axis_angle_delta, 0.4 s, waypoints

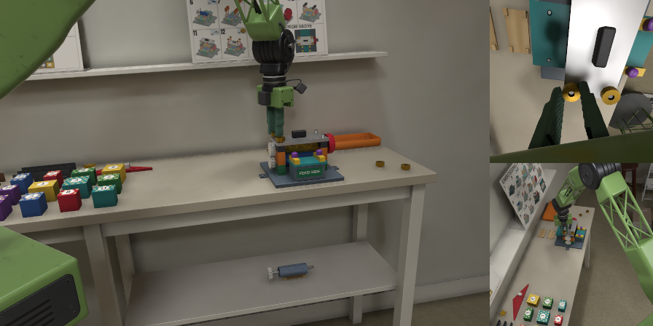R 898 9 110, 0 0 -100, -43 -90 0, 24. Base. Camera -22 -497 382, 79 53 -32, 54 -84 -5

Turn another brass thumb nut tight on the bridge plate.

position: -0.1 0.0 0.1; rotation: 0.00 0.00 -1.00 37.8; gripper: 0.0
base: 0.0 0.0 0.0
